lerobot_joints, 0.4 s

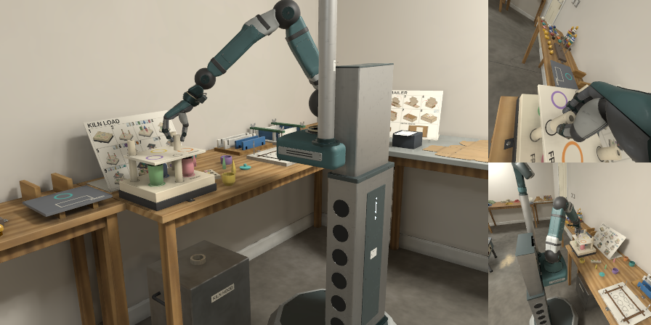R joints -48 18 114 11 0, 416 413 1028, 0 1 -100, 68 74 1, 20, tips 15 27 125, 22 62 125, 4 62 126. Torso joints 650. Base. Camera -808 1327 1326, 67 -69 -25, -72 -69 -3
{"j1.pos": -47.7, "j2.pos": 18.0, "j3.pos": 113.8, "j4.pos": 10.7, "j5.pos": 0.2, "grip.pos": 21, "thumb_x.pos": 14.9, "thumb_y.pos": 26.8, "thumb_z.pos": 124.5, "index_x.pos": 21.5, "index_y.pos": 62.2, "index_z.pos": 125.1, "middle_x.pos": 4.2, "middle_y.pos": 61.8, "middle_z.pos": 125.9, "t1.pos": 649.7, "forward.pos": 0.0, "left.pos": 0.0, "turn_left.pos": 0.0}

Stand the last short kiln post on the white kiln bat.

{"j1.pos": -47.9, "j2.pos": 19.5, "j3.pos": 113.9, "j4.pos": 9.5, "j5.pos": -2.7, "grip.pos": 5, "thumb_x.pos": 14.6, "thumb_y.pos": 33.6, "thumb_z.pos": 123.1, "index_x.pos": 21.2, "index_y.pos": 59.1, "index_z.pos": 125.1, "middle_x.pos": 4.6, "middle_y.pos": 57.8, "middle_z.pos": 124.2, "t1.pos": 649.7, "forward.pos": -0.1, "left.pos": 0.0, "turn_left.pos": 0.0}
